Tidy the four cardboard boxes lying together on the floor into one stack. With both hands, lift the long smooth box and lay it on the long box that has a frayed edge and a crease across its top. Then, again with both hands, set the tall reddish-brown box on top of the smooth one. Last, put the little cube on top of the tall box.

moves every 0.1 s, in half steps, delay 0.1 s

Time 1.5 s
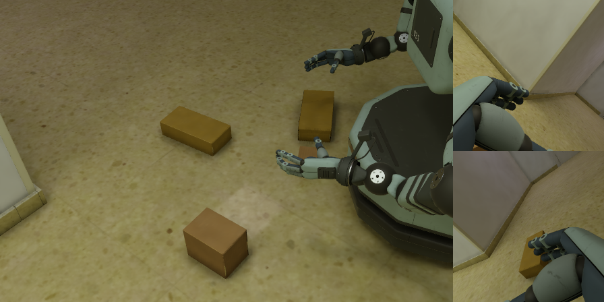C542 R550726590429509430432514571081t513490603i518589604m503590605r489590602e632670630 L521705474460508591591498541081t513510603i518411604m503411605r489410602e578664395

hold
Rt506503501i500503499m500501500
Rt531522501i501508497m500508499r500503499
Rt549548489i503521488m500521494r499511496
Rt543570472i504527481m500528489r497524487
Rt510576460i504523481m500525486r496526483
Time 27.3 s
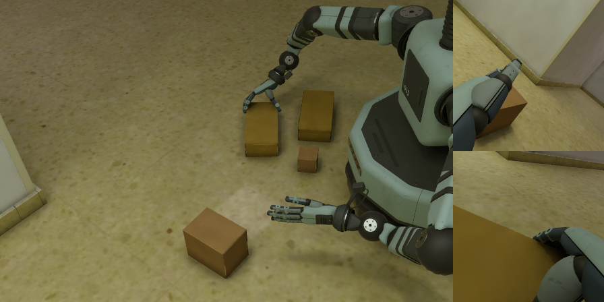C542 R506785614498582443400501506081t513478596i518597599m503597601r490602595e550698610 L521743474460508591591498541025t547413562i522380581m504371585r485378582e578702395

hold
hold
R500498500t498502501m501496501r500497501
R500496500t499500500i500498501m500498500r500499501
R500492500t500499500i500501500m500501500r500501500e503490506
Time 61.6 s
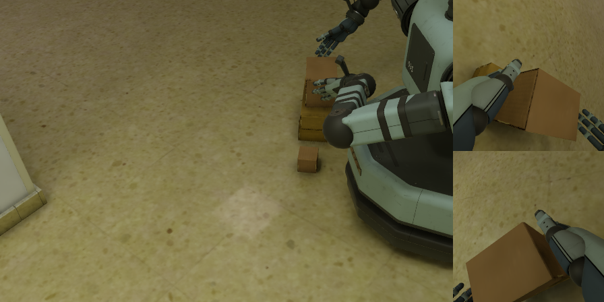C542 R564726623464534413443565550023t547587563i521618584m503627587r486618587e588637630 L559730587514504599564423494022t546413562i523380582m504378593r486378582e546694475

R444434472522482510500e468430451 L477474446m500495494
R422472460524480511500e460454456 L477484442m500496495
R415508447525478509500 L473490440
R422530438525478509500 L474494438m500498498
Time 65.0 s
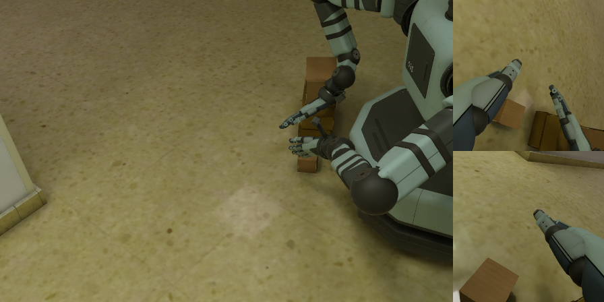C542 R540768562493588453403504522029t556580567i522617586m504626588r486618587e554674616 L537741533514504599564424494025t546413562i523380582m504371586r486378582e552690422

Rt464423534i497480513m499470514r503476513
Rt454438519i498486507m500479507r503481510
Rm500487503r502489504
Rt483482498m500494501r501495502
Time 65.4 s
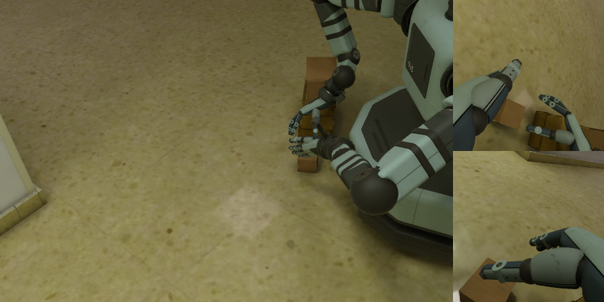C542 R540768562493588453403504522079t527501606i518590604m503594605r489594601e554674616 L537741533514504599564424494025t546413562i523380582m504371586r486378582e552690422

Rt490492498
R499510497
R498530495503500504500r500499500
R497548489503500506500
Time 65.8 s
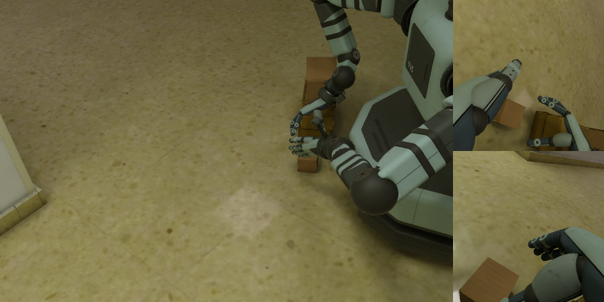C542 R540770561493588453403504522081t514490603i518589604m503590606r490591602e553678615 L537741533514504599564424494025t546413562i523380582m504371586r486378582e552690422

R495562484502500505500t499500500
R494558481500500504500
R496548482501500503500
R498538487
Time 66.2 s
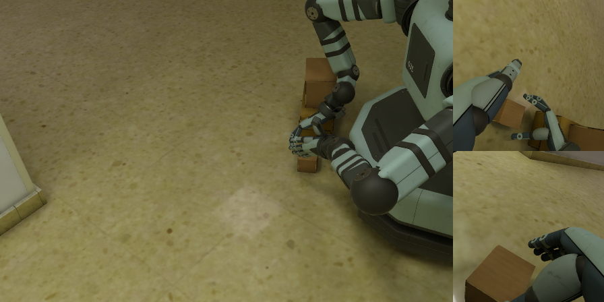C542 R539783558490588454402500522081t513489603i518589604m503590606r490590602e552691608 L537741533514504599565424494025t546413562i523380582m504371586r486378582e552690422

R498522492
R498514495
R499506497
hold
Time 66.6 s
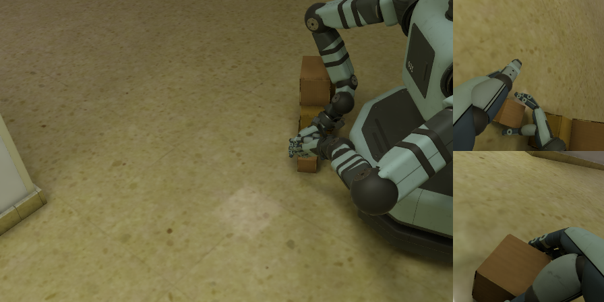C542 R539788556490588454402500522081t513489603i518589604m503590606r490590602e552694606 L537741533514504599564424494025t546413562i523380582m504371586r486378582e552690422

hold
Rt500503501i500497501m500496500r500497500
Rt500505501i500495501m500495499r500495500
Rm500495500
Rt500505500i500495500m500495500r500496500
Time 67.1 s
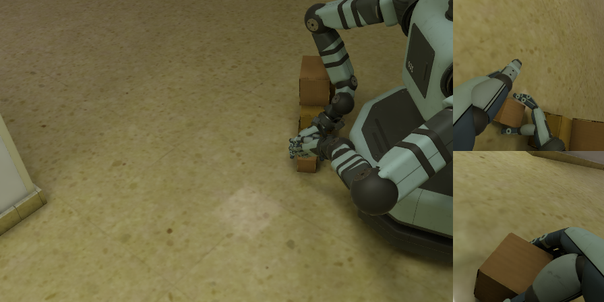C542 R539788556490588454402500522079t513494604i517585605m503585605r490585602e552694606 L537741533514504599564424494025t546413562i523380582m504371586r486378582e552690422

Rt500506500i500495500m500495500r500496500
Rt500506500i500495500m500495500r500495500
Rt500506500i500495500m500495500r500496500
Rt500506500i500495500m500495500r500496500
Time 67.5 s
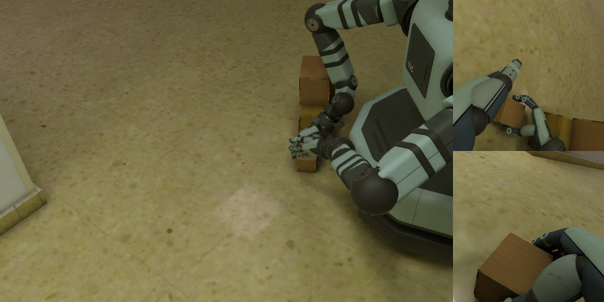C542 R538788556490588454402500522066t513501604i517578605m503579605r490580602e552693606 L537741533514504599564424494025t546413562i523380582m504371586r486378582e552690422

Rt500506500i500495500m500495500r500495500
Rt500506500i500495500m500495500
Rt500506500i500495500m500495500r500495500
Rt500501500i500499500m500499500r500495500
Rt500507500i500497500m500499500r500494500
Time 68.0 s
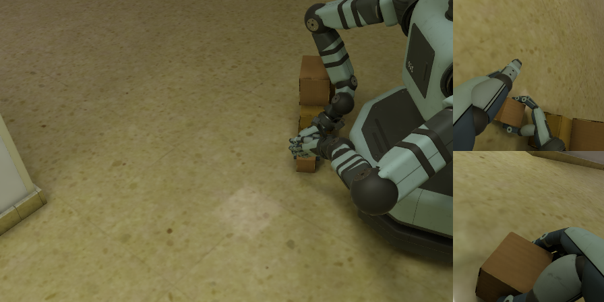C542 R538788556490588454402500522057t513505604i517574605m503574605r490575602e552693606 L537741533514504599564424494025t546413562i523380582m504371586r486378582e552690422

Rt500513500i500494501m500498500r500499500
Rt500517499i500492500m500497499r500499500
hold
Rt500516499i500491500m500496500
Rt500515499
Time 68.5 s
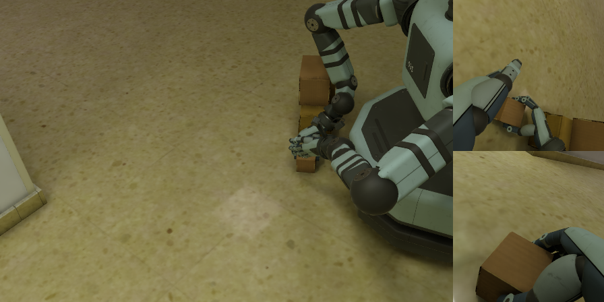C542 R538788556490588454402500522055t513507604i517573605m503574605r490574602e552693606 L537741533514504599564424494025t546413562i523380582m504371586r486378582e552690422

Ri500491500
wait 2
R500476500
R500450500
R502422501
R502402501
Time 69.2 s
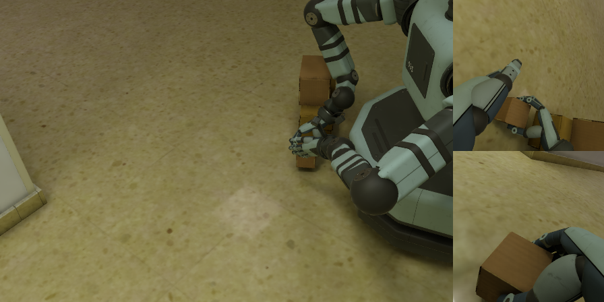C542 R538778556490588454402500522055t513507604i517573605m503574605r490574602e551686609 L537741533514504599564424494025t546413562i523380582m504371586r486378582e552690422

R501392507500498500500
R500394513
R498396524500498500500
R498402538e519366508
